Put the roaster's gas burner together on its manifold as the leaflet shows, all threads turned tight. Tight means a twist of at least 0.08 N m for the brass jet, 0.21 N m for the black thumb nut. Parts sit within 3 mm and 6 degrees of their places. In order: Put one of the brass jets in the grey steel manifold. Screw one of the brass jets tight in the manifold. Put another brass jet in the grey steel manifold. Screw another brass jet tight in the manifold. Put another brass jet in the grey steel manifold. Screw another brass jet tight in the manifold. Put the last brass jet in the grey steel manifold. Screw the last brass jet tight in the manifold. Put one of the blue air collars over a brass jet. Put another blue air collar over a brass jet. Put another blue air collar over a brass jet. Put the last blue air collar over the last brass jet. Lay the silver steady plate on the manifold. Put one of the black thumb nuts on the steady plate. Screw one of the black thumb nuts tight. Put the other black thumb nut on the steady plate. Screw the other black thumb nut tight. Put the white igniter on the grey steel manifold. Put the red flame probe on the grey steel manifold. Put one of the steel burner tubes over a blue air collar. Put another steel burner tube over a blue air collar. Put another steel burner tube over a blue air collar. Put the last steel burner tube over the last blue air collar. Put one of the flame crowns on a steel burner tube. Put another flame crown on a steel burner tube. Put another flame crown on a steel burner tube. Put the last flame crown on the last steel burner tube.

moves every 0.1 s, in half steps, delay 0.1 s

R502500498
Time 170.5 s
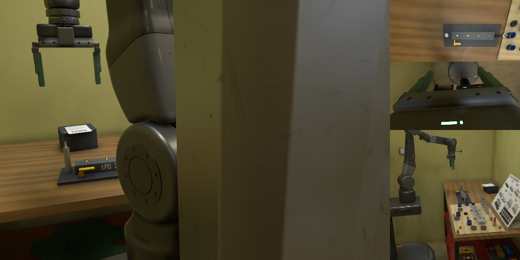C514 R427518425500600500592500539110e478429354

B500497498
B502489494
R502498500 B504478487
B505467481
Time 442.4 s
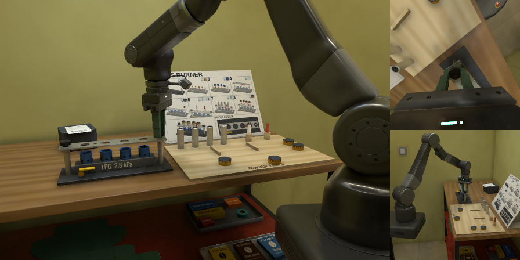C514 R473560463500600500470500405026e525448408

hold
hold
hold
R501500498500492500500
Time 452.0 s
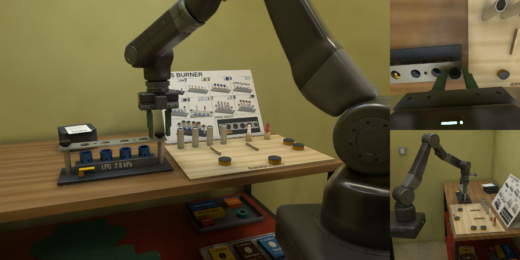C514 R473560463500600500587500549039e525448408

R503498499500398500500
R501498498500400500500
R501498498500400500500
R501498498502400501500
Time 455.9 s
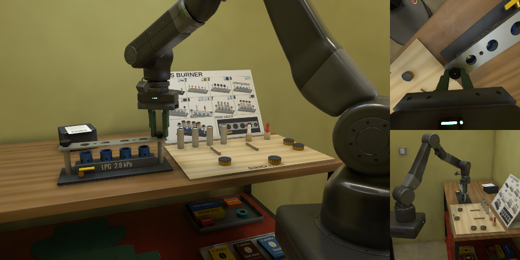C514 R473561463500600500406500535026e525448408

R503498499500598500500
R503498499500598500500
R503498499500598500500
R503498499500598500500
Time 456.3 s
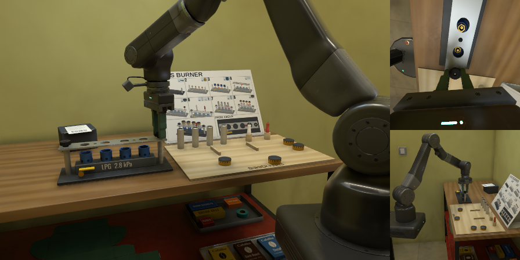C514 R473561463500600500456500590026e525448408

R503498499500600500500
R503498499500600500500
R503498499500598500500
R503498499500598500500
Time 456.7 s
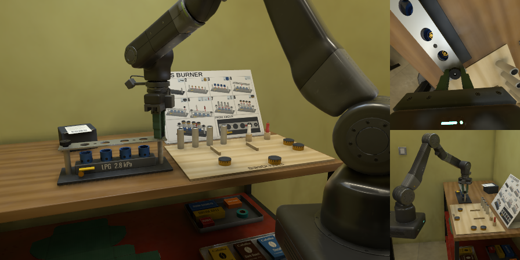C514 R473561463500600500529500596026e525448408

R503498499500598500500
R503498499500600500500
R503498499500600500500
R503498499500598500500
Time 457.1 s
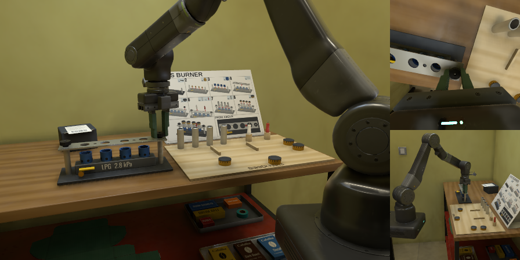C514 R473561463500600500587500550026e525448408

R503498499500598500500
R503498499500594500500
R503498499500574500500
R503498499500550500500
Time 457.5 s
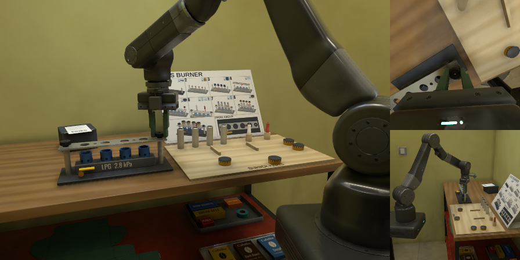C514 R473561463500600500596500472026e525448408

R503498499500540500500
R503498499500538500500
R503498499500538500500
R503498499500538500500
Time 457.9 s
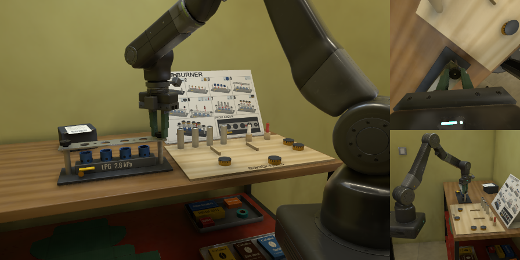C514 R473561463500600500585500447026e525448408

R503498499500538500500
R503498499500538500500
R503498499500538500500
R503498499500540500500
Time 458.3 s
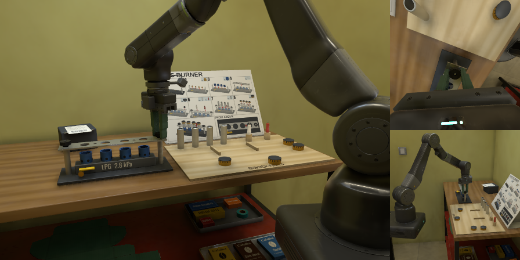C514 R473561463500600500566500425026e525448408

R503498499500540500500
R503498499500540500500
R503498499500540500500
R501498498500538500500
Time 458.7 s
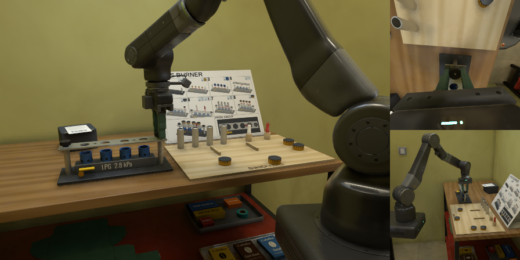C514 R473561463500600500539500408027e525448408

R501498498500524500500
hold
hold
R501498498500502500511
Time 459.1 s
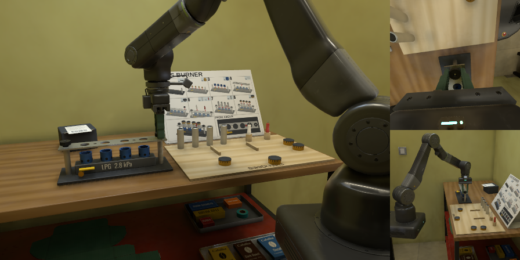C514 R473561463500600500526500404027e525448408

hold
hold
hold
hold
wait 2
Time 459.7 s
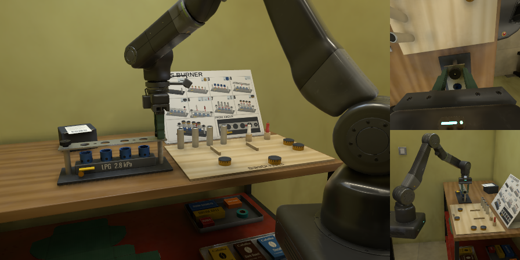C514 R473561463500600500526500403038e524448408

hold
R508482503
R516466508
R535462523
R554470539500500500497
R571480552500498500500
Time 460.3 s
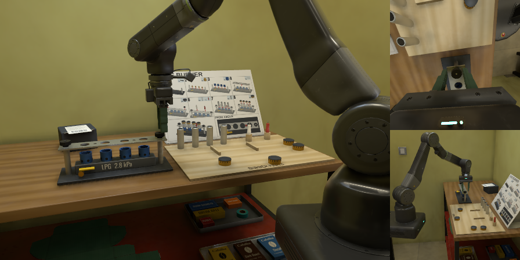C514 R478554467500600500526500403038e530445409

R583488560
R587492565
R587494565
R588496563502498501500
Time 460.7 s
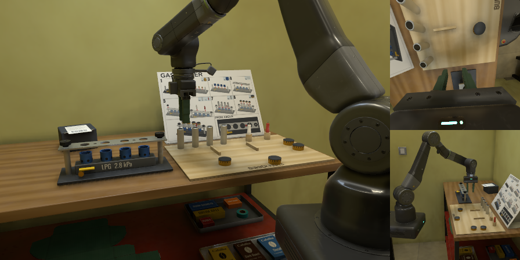C514 R494552479500600500527500404035e536444413

R586496562502498501497
R588496563
R587496565501498498500
R587494565
